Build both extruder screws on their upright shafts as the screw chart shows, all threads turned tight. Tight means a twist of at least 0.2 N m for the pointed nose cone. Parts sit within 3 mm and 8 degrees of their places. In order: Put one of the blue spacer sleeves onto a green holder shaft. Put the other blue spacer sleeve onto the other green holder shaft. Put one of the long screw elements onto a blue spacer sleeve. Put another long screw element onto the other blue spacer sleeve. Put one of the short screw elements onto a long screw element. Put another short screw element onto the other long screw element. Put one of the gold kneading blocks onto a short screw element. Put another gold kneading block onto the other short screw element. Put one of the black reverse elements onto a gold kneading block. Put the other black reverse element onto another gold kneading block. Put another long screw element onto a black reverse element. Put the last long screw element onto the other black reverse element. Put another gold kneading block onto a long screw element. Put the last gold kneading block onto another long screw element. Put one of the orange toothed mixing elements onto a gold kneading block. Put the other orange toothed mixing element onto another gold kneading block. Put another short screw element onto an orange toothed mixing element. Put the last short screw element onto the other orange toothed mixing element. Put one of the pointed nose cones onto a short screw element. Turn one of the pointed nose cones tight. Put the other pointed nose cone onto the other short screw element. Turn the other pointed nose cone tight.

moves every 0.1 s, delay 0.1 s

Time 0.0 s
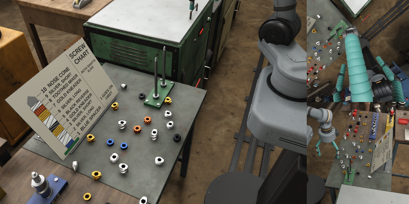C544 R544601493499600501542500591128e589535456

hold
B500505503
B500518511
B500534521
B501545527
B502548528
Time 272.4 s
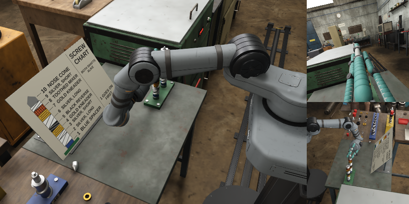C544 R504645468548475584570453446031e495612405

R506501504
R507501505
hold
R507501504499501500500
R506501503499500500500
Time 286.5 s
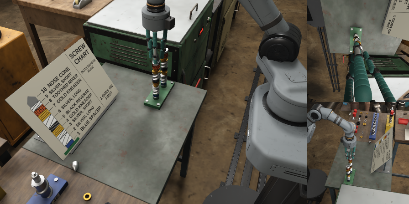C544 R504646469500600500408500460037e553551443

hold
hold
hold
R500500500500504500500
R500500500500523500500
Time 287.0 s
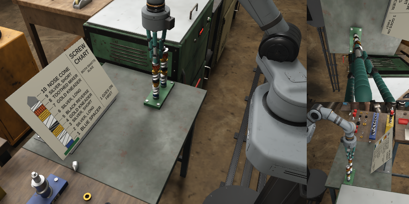C544 R504646469500600500408500461026e553551443

R500500500500543500500e501502501
R500500500500552500500
R500500500500553500500
R500500500500553500500
R500500500500553499500
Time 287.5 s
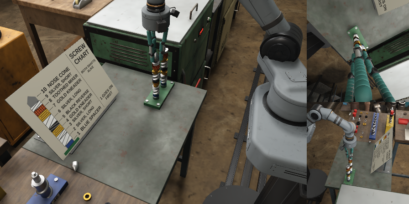C544 R504646469500600500409500541026e553551443

R500500500500554499500
R500500500501554499500e501502499
R500500500501553500500
R500500500500553500500
R500500500500554500500
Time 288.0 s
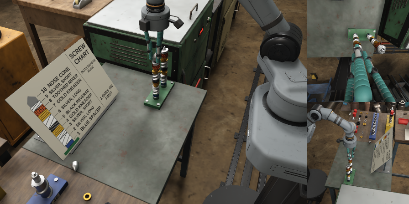C544 R504646469500600500485500599026e552552443

R500500500500554500500
R500500500500553500500
R500500500500553499500e501502500
R501500500500554499500
R501500500501554500500
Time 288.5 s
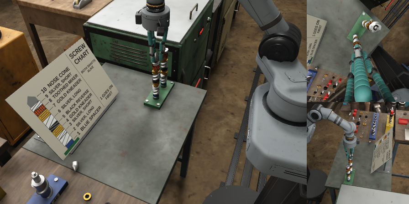C544 R504646469500600500575500566026e552552443

R500500500501554500500
R500500500500553499500
R500500500500553499500
R500500500500554499500e502501500
R501500500501554500500
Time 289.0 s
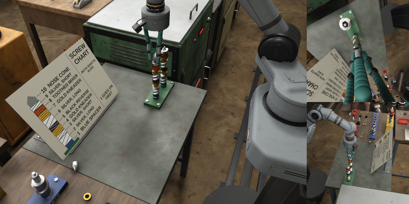C544 R504646469500600499596500471026e552552444

R501500500501553500500
R500500500500553499500
R500500500500553499500
R500500500500554499500e501502500
R500500500500554499500
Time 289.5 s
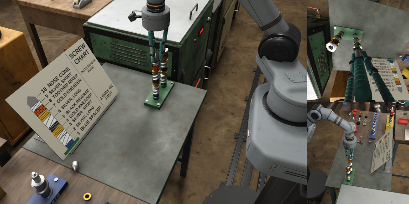C544 R504647469500600499528500404026e553552444

R500500500501553499500
R500500500501550499500
R500500500500531500500
R500500500500511500500
hold
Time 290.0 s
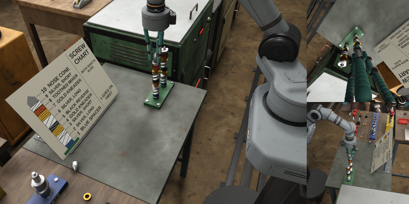C544 R504647469499600500452500412026e553551443

hold
R500500500500500500511
hold
hold
hold
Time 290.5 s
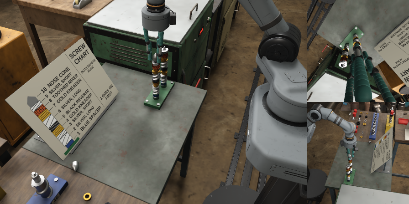C544 R504647469499600500452500412037e553551443

R500499500500497500500
R500499500500478500500
R500500500500457500500
R500500500500447500500
R500500500500446500500e500503501
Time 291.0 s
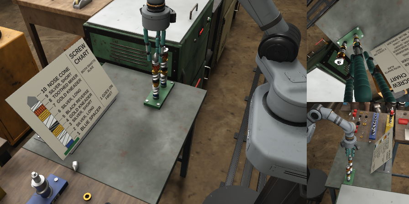C544 R504646469500600500482500402037e552551443

R500499499499446500500
R501499500499446500500
R500500500500446500500
R500500500500446500500
R500500500499446500500
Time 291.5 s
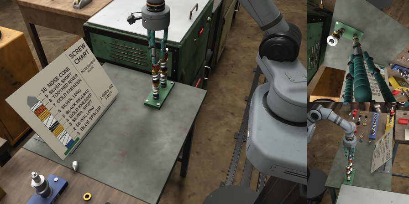C544 R504646469500600500581500441037e552551443

R500500500499446501500
R500500500499446501500e502502501
R500500500500446500500
R500500500500446500500
R500500499500445500500
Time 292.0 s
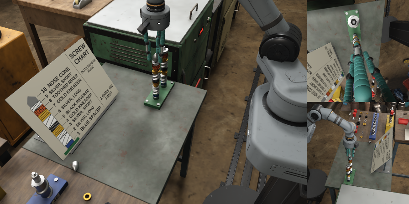C544 R504646469500600500593500537037e552552443

R500500500500446500500
R500500501499446500500
R500500501499446500500
R500500500500446500500e502503500
R500500499500446500500
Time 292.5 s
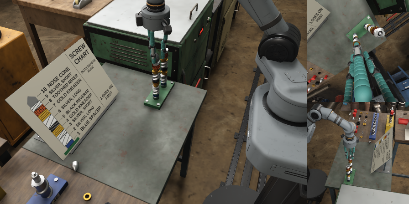C544 R504646469500600500517500599037e553552443

R500500500500446500500
R500500500499446500500
R500500500499446500500
R500500500500446500500
R500500500500446500500
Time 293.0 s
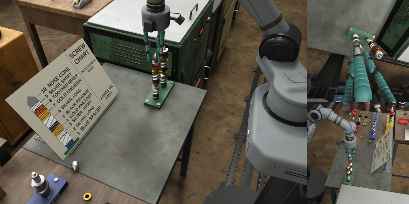C544 R504646469500600500425500567037e553551443

R500500500500446500500
R500500500500446500500
R500500500500445500500e503503500
R500500500500449500500
R500500500500468500500
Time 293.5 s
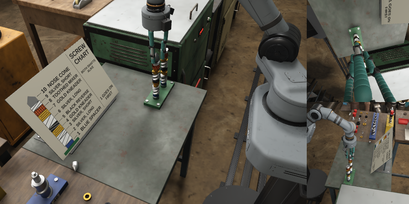C544 R504646469500600501404500472037e553552443

hold
hold
R500500500500501500483
hold
hold
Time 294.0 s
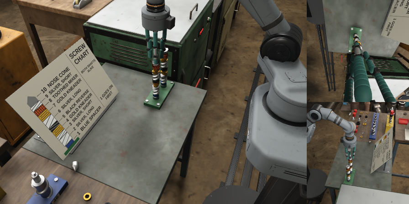C544 R504646469500600501411500455033e553552443

R500500500
hold
hold
R500500500499503500500
R500500500500523500500
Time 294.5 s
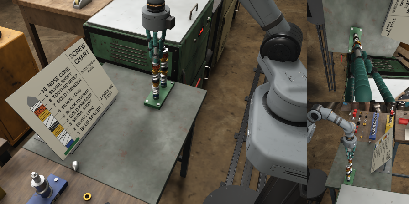C544 R504646469500600500411500455026e553552443

R500500500500544500500
R500500500500553500500
R500500500500555500500
R500500500500555500500
R500500500500555500500
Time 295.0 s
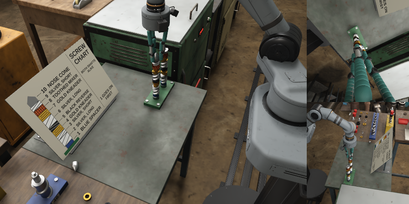C544 R504646469500600500407500537026e553551443

R500500500500555499500e501502500
R500500500500555499500
R500500500500556500500
R500500500501556500500
R500500500501555499500
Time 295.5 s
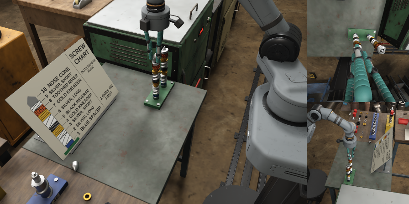C544 R504646469500600500485500599026e553551443

R500500500500555499500e500503501
R500500500500555500500
R501500500500555500500
R500500500500555500500
R500500500500555500500
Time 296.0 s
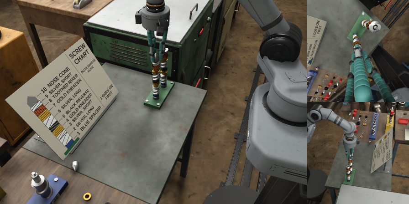C544 R504646469500600500570500572026e553552443

R500500500501555499500
R500500500501555499500
R500500500500556500500e502502501
R501500500500555500500
R501500500501555500500
